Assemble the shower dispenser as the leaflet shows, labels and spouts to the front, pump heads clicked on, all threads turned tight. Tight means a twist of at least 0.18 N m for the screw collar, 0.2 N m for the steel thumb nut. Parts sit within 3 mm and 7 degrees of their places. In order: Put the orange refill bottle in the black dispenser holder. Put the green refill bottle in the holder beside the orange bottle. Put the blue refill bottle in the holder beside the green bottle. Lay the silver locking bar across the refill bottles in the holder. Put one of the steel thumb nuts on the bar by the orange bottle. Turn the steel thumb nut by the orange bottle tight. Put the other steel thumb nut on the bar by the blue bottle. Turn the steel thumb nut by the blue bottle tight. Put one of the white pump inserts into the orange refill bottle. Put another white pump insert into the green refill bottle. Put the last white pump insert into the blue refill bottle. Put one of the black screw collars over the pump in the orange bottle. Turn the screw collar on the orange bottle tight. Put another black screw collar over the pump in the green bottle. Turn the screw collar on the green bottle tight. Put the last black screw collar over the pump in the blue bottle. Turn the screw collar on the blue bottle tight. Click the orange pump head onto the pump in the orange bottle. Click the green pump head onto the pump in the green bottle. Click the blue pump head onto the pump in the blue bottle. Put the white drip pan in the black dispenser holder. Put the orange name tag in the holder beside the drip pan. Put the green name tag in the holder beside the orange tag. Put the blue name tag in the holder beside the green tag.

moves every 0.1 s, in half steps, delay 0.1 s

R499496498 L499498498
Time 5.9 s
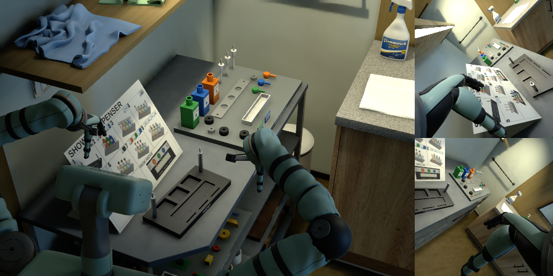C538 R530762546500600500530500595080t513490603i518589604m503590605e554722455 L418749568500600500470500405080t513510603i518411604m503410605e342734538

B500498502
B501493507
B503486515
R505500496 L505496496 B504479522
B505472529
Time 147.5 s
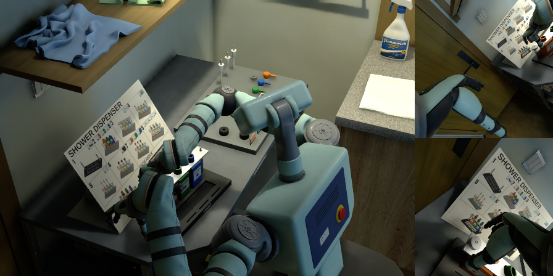C538 R452796574501600502422500563046t513500605i513580605m505537563e507754623 L449753492500600500584500445080t513510603i518411604m503410605e488756426

R504498500512470494500t500512500i500488500
R504498497512468493500t500511500i500488500
R505498498514466494500t500508499m500500499
R505496498513466495500t500498500i500499500m500499500
R505496498513466495500t500501500i500498500e499532506
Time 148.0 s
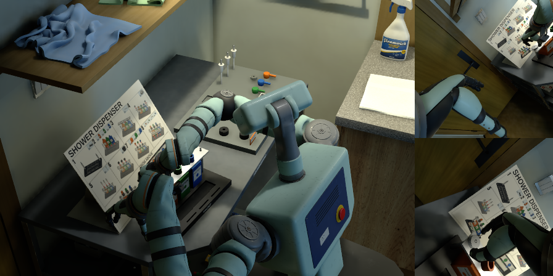C538 R453796574505599516406499535020t513517604i513562605m505537562e507761625 L449753492500600500584500445080t513510603i518411604m503410605e488756426

R505498498515466496500t501508499i501490498m500500499
R505500498514468498500t501521495i502478494m500500497
R505498498514468498500t500501500i500499500m500501500
R505498498514466498500t499494501i498509502m500500501
R507498499515466501500
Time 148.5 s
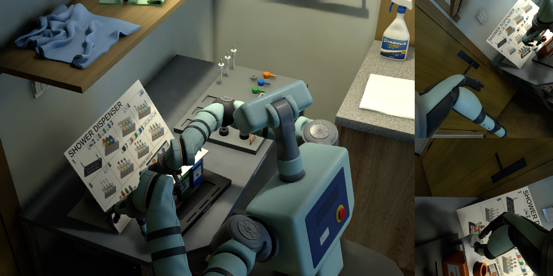C538 R453796574501595531400500503006t513525603i514552604m505537561e507767627 L449753492500600500584500445080t513510603i518411604m503410605e488756426

R508498497514466502500i499506501m500500501
R507498499514466502500
R507498499514468502500e505532509
R507498499514468502500
R507500499513466504500
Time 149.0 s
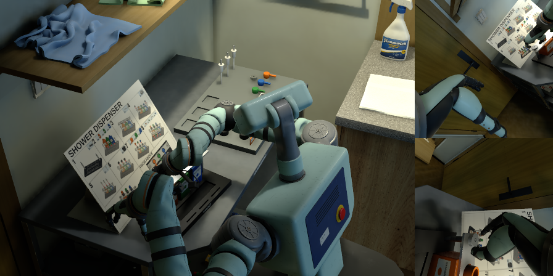C538 R454796573487590542404500471018t512518604i513561605m505537562e508774630 L449753492500600500584500445080t513510603i518411604m503410605e488756426

R507500499514466507500
R507498499514466507500
R507498499513468506500
R509500500512468508500
R508500502511466510500
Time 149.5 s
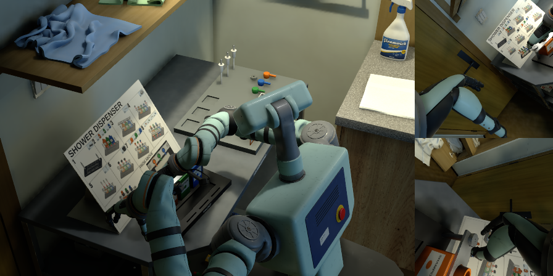C538 R454797573467582546419500442018t512518604i513561605m505537562e512781634 L449753492500600500584500445080t513510603i518411604m503410605e488756426

R508500502511466510500
R508500502510466511500
R508500502510466511500
R508502502510466511500
R505502503507468512500
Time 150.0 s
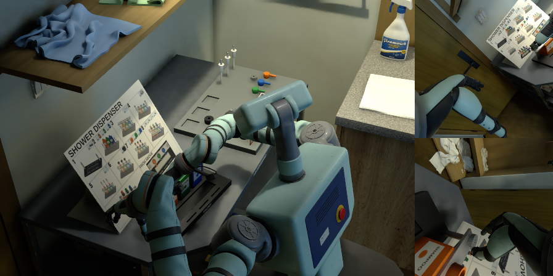C538 R455797573445573539442500418018t512518604i513561605m505537562e518788640 L449753492500600500584500445080t513510603i518411604m503410605e488756426

R505500503506468514500
R507500503506470512500
R508500502506474510500
R506498501505480509500
R504498502502486505500
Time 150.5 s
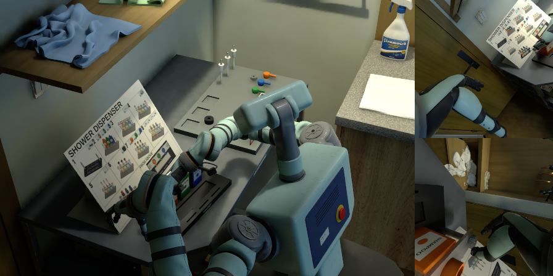C538 R456798573428564526467500406018t512518604i513561605m505537562e524793646 L449753492500600500584500445080t513510603i518411604m503410605e488756426

R502498501501492503500
hold
hold
R498504504
R492512507
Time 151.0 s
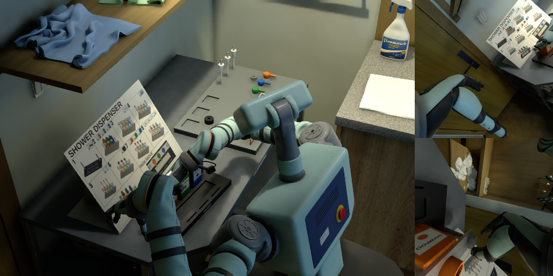C538 R455798573425563522472500404018t512518604i513561605m505537562e525794646 L449753492500600500584500445080t513510603i518411604m503410605e488756426

R491514509
R492512507498500499500e504518495
hold
hold
hold
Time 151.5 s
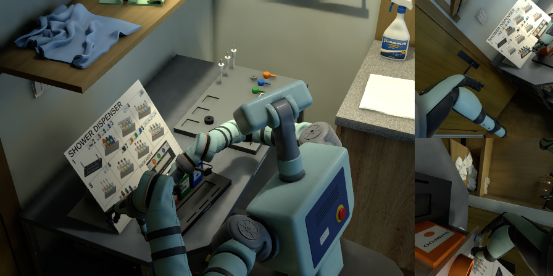C538 R453801575426563522472500404018t512518604i513561605m505537562e526797646 L449753492500600500584500445080t513510603i518411604m503410605e488756426

Rt500506500i500494500
Rt500511500i500488500
R502498501t501508498i501491498m500500499
Rt502518494i503481493m500500497
Rt504530486i506471485
Rt504532485i506469484m500500497
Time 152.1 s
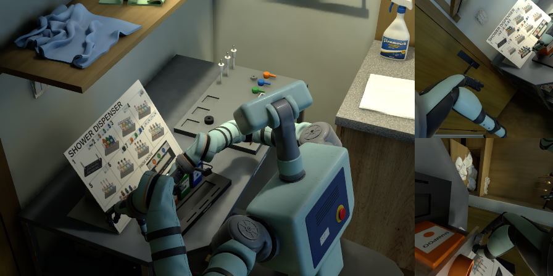C538 R453801574426563522472500404009t513524604i513555605m505537561e526797646 L449753491500600500584500445080t513510603i518411604m503410605e488756426

R504496500500506500500t504533485i506468484m500500497
R503496499500518500500
R502498496500526500500m500500497
R502496496502528501500t505533484
R501496498502530501500
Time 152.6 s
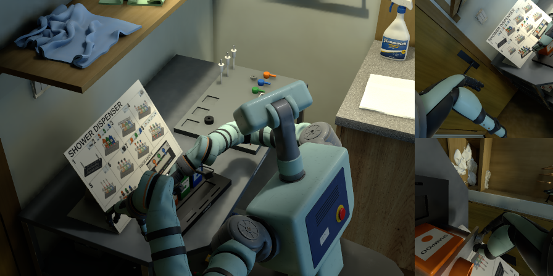C538 R453801574430563532458500409009t511524604i514554605m505537556e522797642 L449753491500600500584500445080t513510603i518411604m503410605e488756426

R501496498500530500500i505469484m500500498
R501496498500530500500
R501496498502530501500
R501496498502530501500t509534483i505470485m500501498
R501496498502532501500
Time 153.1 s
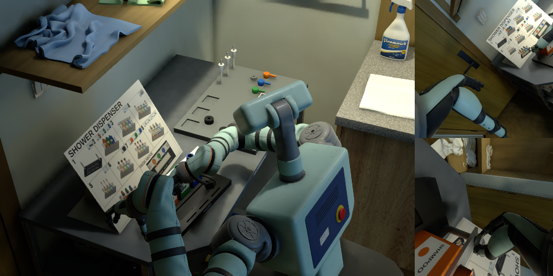C538 R452801574440563549436500423010t509523604i514553604m505537554e516797634 L449753491500600500584500445080t513510603i518411604m503410605e488756426

R501496498502532501500
R505494494500530500500
R507494490500522500500
hold
hold
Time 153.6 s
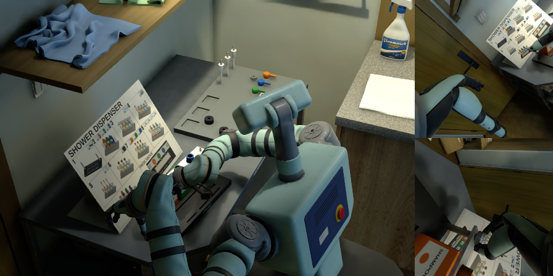C538 R452801575454563563419499441007t511526603i513553604m505538553e512798626 L449753492500600500584500445080t513510603i518411604m503410605e488756426

R508496493501502498500
hold
hold
R508494493500500500500t505517494i503484494
Rt500501500i500499500
Rt500499500i500501500
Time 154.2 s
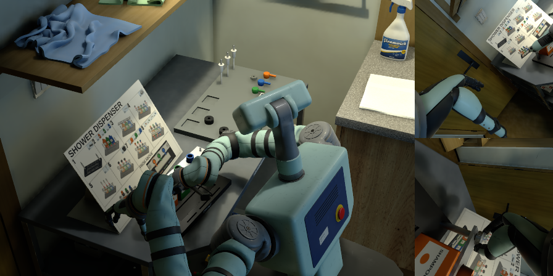C538 R452801575454563563419500442008t511525604i513554605m505538553e512798626 L449753492500600500584500445080t513510603i518411604m503410605e488756425

Rt500499500i500501500
R504496495t501500499i500501499
R504498497t501499499i500502499
Rt502495499i500506500m500499504
Rt503495500i500506501m500498506
